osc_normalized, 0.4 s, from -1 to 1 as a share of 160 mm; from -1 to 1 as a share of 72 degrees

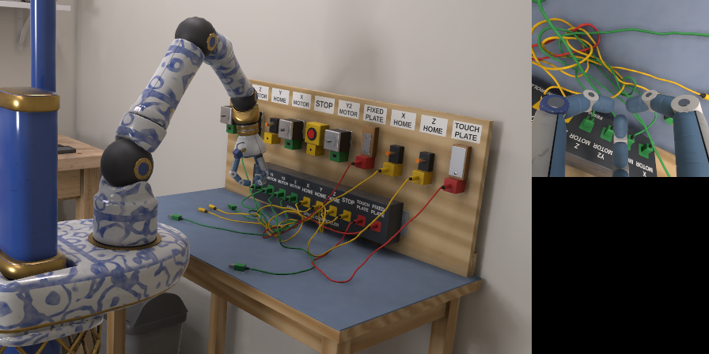R 554 136 124, 16 -9 -98, 4 100 -9, 17, tips 0 -16 132, 14 8 132, -14 8 132. Base. Camera -689 -1252 582, 66 71 -23, 74 -67 7

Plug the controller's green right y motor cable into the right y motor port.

[-0.210, -0.226, -0.006, 0.011, 0.009, -0.367, 0.77, 0.000, 0.000, 0.000, 0.000, 0.000, 0.000, 0.000, 0.000, 0.000, 0.000, 0.000, 0.000]
